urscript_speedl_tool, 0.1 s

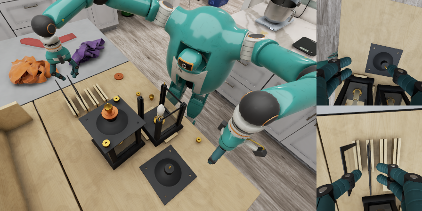R -378 570 573, 0 100 0, 79 0 61, 26, tips 0 -23 145, 12 21 147, -12 21 147. L 225 503 202, 0 100 0, -69 0 -72, 64, tips 0 42 146, 12 -40 147, -12 -40 147. Base. Camera 770, 5 80 59, 100 -7 0

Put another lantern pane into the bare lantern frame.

speedl(in_tool([0.002, 0.000, 0.061, 0.00, 0.00, 0.00]), a=5) # right
rq_move(211) # right
set_thumb([0.000, 0.042, 0.006]) # right
set_index([0.000, -0.050, 0.003]) # right
set_middle([0.000, -0.037, -0.001]) # right
speedl(in_tool([0.000, 0.000, 0.000, 0.00, 0.00, 0.00]), a=5) # left
rq_move(125) # left
set_thumb([0.000, 0.000, 0.000]) # left
set_index([0.000, 0.000, 0.000]) # left
set_middle([0.000, 0.000, 0.000]) # left
set_base([0.000, 0.000, 0.00])
